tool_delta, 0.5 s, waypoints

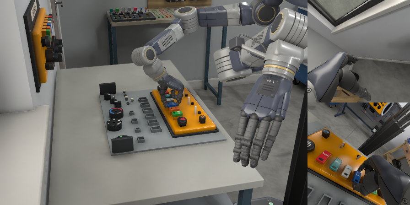R 65 618 1231, -2 100 0, 98 2 22, 19, tips 14 22 124, 15 67 125, 7 45 63, -10 43 56, -22 42 51. L 192 390 598, 0 100 0, 57 0 82, 96, tips 15 12 123, 21 -106 124, 4 -106 125, -13 -107 122, -28 -104 102. Base. Camera 673, 0 45 90, 100 1 0

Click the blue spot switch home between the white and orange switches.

R501500502500500500507t500495500i500505500m500500500r500500500l501499501 L500500501500500500500 B500500500
